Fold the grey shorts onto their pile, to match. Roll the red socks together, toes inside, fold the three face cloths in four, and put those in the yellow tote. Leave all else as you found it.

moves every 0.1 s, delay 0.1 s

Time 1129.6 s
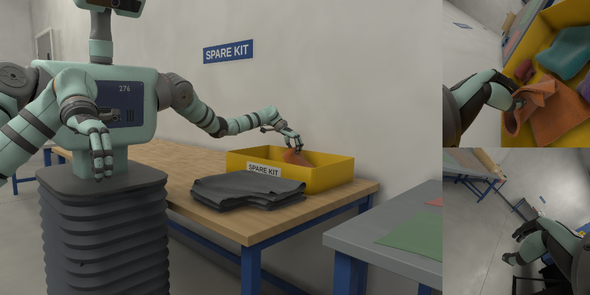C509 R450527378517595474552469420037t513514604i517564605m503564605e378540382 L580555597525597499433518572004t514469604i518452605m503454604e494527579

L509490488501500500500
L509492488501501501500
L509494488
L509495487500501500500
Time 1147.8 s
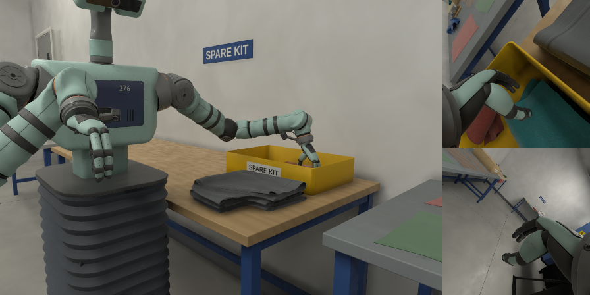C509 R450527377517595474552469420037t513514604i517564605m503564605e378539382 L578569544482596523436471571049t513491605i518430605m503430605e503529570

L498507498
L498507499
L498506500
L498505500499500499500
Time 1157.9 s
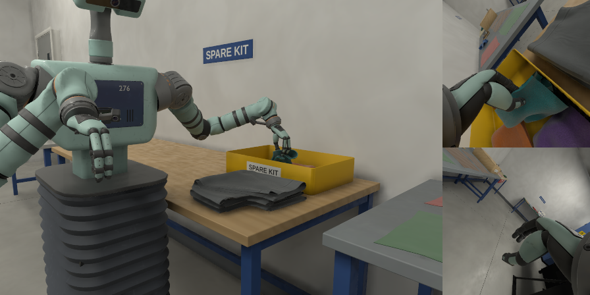C509 R450527378517595474552469420037t513514604i517564605m503564605e378540382 L558553566499600506434495575002t513469604i517454605m503454605e476529585

L502499497507500507500
L502499497507500507500
L501499497507500507500i500511496
L501499497507500507500
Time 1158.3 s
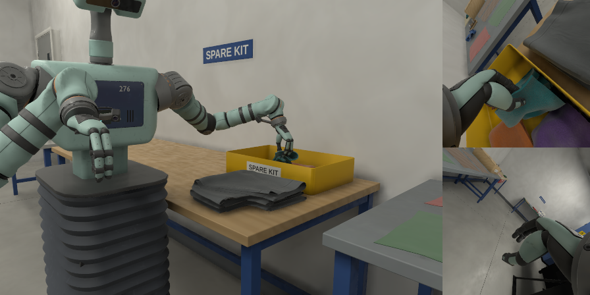C509 R450527378517595474552469420037t513514604i517564605m503564605e379540382 L559553565487598516435480573002t513469604i517454605m503454605e482523587

L502500497507500507500
L502501497507500507500
L502500497507500507500
L502500497507500507500
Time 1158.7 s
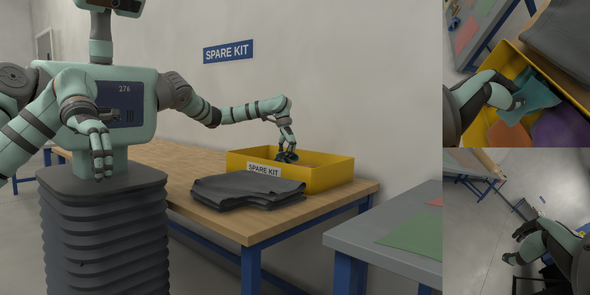C509 R450527378517595474552469420037t513514604i517564605m503564605e379540382 L560554564477594526438465570002t513469604i517455605m503454605e488517587

L502501496507500507500
L502501497507500507500
L502501497507500507500
L502502496506500507500
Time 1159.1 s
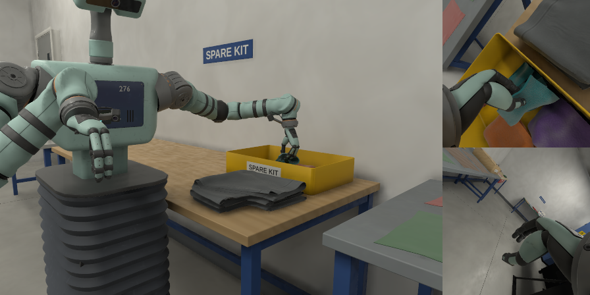C509 R450527378517595474552469420037t513514604i517564605m503564605e379540382 L561555563466587536443450566002t513469604i517455605m503454605e495510585

L502502497506500507500
L501501498505500506500
L500500498504500504500
hold
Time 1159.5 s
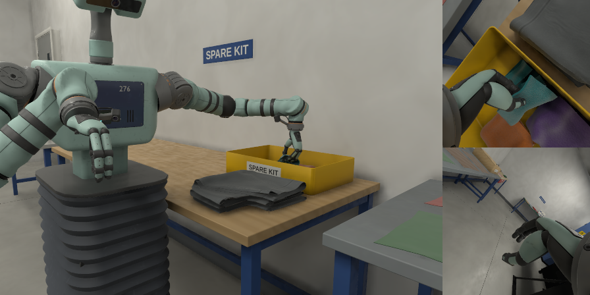C509 R450527377517595474552469420037t513514604i517564605m503564605e379540382 L562556562457579544449439561002t513469604i517455605m503455605e502506582

hold
hold
hold
hold
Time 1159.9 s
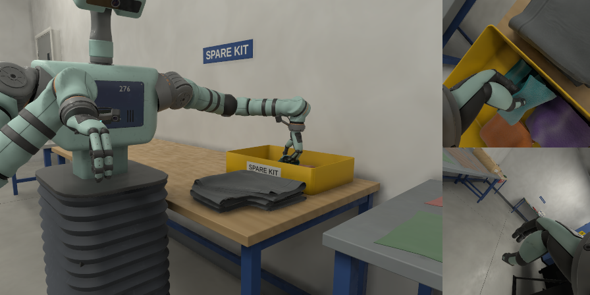C509 R450527378517595474552469420037t513514604i517564605m503564605e379540382 L562556562456578545450437559002t513469604i517455605m503455605e503505582

L499496500
L499493500499500499500e499503500
L498490500497500498500
L498488500497500497500
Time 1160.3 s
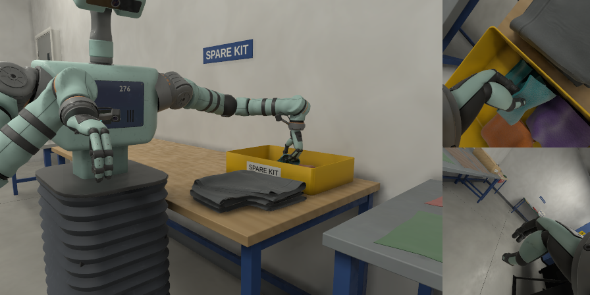C509 R450527377517595474552469420037t513514604i517564605m503564605e379540382 L563555562456578545450438560002t513469604i517455605m503455605e503505582

L498487501497500497500
L499487501497500497500
L499487500497500498500
L499487499498500498500
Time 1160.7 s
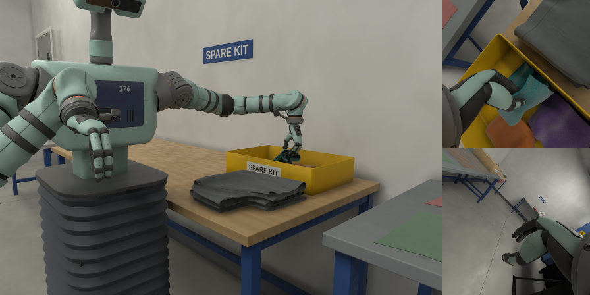C509 R450527378517595474552469420037t513514604i517564605m503564605e379540382 L563550562461583540447444563002t513469604i517455605m503455605e501505584

L499487499498500498500
L500488499498500498500
L500490499
L499492499499500499500
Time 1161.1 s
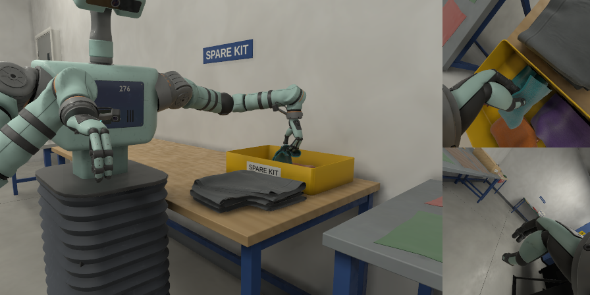C509 R450527378517595474552469420037t513514604i517564605m503564605e379540382 L563546561463585538445447565002t513469604i517455605m503455605e500504585

L499495499
L499497500
hold
hold
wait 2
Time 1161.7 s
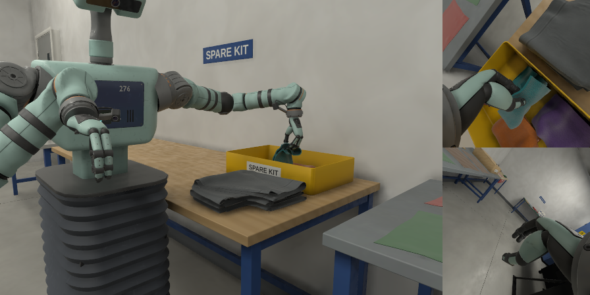C509 R450527378517595474552469420037t513514604i517564605m503564605e379540382 L563544561463585537445448565002t513469604i517455605m503455605e500503585

L499496500
L499493500
L499491500
L498489499
L498488499
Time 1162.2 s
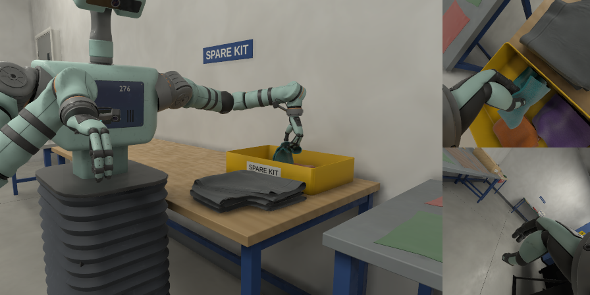C509 R450527378517595474552469420037t513514604i517564605m503564605e379540382 L563543561463585537445448565002t513469604i517455605m503455605e500502585

L499488500
L499488500
L499489500
L499490500
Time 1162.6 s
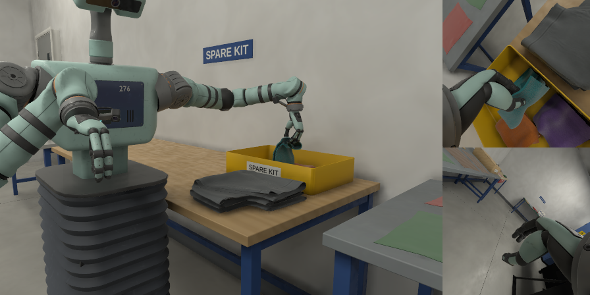C509 R450527378517595474552469420037t513514604i517564605m503564605e379540382 L563538561463585537445448565002t513469604i517455605m503455605e500499585

L499492500
hold
hold
hold
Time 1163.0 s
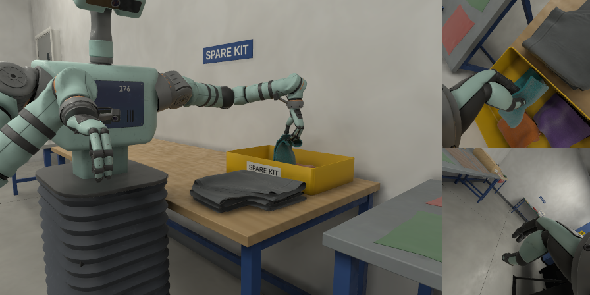C509 R450527378517595474552469420037t513514604i517564605m503564605e379540382 L564536561463585537445448565002t513469604i517455605m503455605e501497585

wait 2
L497500501
L496502503
L494504504
L493506505
L492507505
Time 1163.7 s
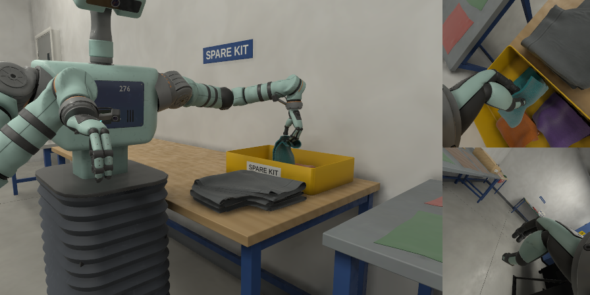C509 R450527377517595474552469420037t513514604i517564605m503564605e379540382 L562537562463585537445448565002t513469604i517455605m503455605e500498586

L493508506
L493508505
L493508505
L494508505
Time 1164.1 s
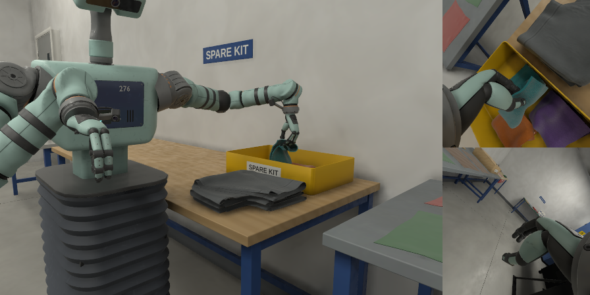C509 R450527378517595474552469420037t513514604i517564605m503564605e379540382 L560542564463585537445448565002t513469604i517455605m503455605e496502587

L494509505e494511501
L494509504e495512500
L494508504
L496506503
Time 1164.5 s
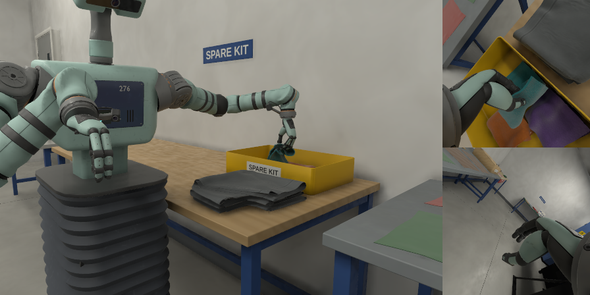C509 R450527377517595474552469420037t513514604i517564605m503564605e378540382 L558546566463585537445448565002t513469604i517455605m503455605e494506588

L497504503
L498501501
L498499500
hold
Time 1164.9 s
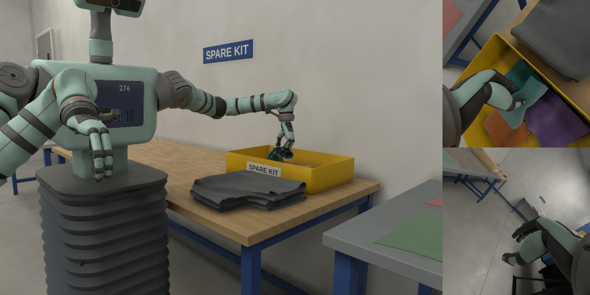C509 R450527378517595474552469420037t513514604i517564605m503564605e378540382 L557549567463585537445448565002t513469604i517455605m503455605e493508588

hold
hold
L500500499499500499500
L501502497498500499500
L503503495498500498500
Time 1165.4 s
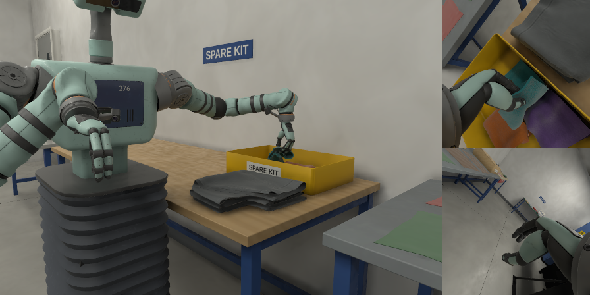C509 R450527378517595474552469420037t513514604i517564605m503564605e378540382 L557549567464586537444449565002t513469604i517455605m503455605e493508588

L504505494498500497500
L505506493497500497500
L505505493497499498500
L504505493497499497500
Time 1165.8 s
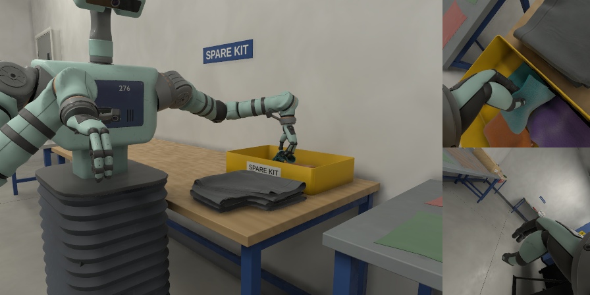C509 R450527378517595474552469420037t513514604i517564605m503564605e378540382 L560552564467588533443453567002t513469604i517455605m503455605e493511586

L504506494496500496500
L504506494494500495500
L504505494494500494500
L504505494494500494500
